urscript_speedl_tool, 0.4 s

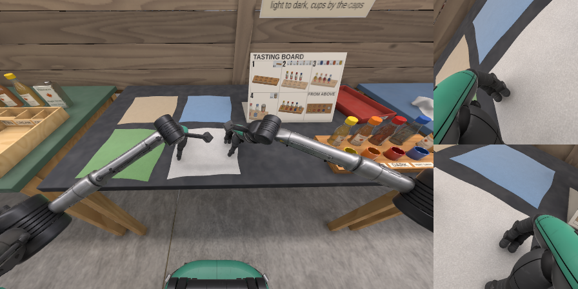R 49 432 394, -31 95 0, -12 -3 99, 49, tips 17 11 127, 23 75 125, 6 76 124, -9 40 64, -21 39 57. L -142 434 391, -19 98 4, -1 4 -100, 76, tips 14 3 124, 24 -88 125, 6 -89 125, -10 -40 66, -21 -39 60. Base. Head 0 38. Camera 449, 0 73 68, 100 0 0

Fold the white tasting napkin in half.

speedl(in_tool([0.000, 0.000, 0.000, 0.00, 0.00, 0.00]), a=5) # right
rq_move(59) # right
set_thumb([-0.007, -0.083, -0.004]) # right
set_index([0.003, 0.042, 0.002]) # right
set_middle([0.000, 0.039, 0.005]) # right
set_ring([0.000, 0.000, 0.006]) # right
set_little([-0.001, -0.002, 0.008]) # right
speedl(in_tool([0.000, 0.000, 0.000, 0.00, 0.00, 0.00]), a=5) # left
rq_move(128) # left
set_thumb([0.002, -0.043, 0.000]) # left
set_index([0.000, 0.025, 0.000]) # left
set_middle([0.000, 0.023, -0.002]) # left
set_ring([0.000, 0.000, -0.006]) # left
set_little([-0.001, 0.000, -0.008]) # left
set_base([0.000, 0.000, 0.000])
set_head([0.00, 0.00])
